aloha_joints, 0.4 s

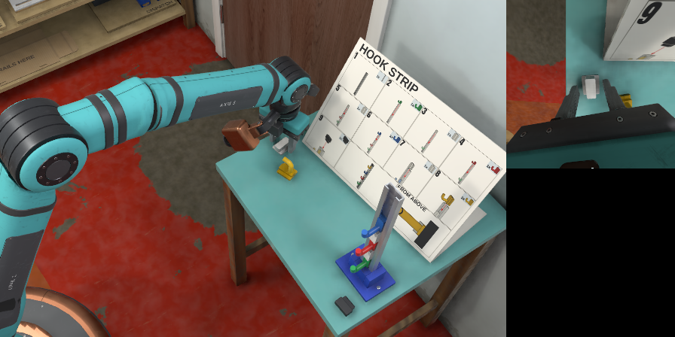R joints 18 26 91 0 63 165, 836 -255 23, 0 0 -100, -5 -100 0, 44. Camera 84 -691 1243, 45 31 -84, 57 -82 0
[0.316, 0.456, 1.580, -0.001, 1.101, 2.872, 0.40]

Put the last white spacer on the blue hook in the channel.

[0.316, 0.457, 1.579, 0.000, 1.103, 2.871, 0.00]
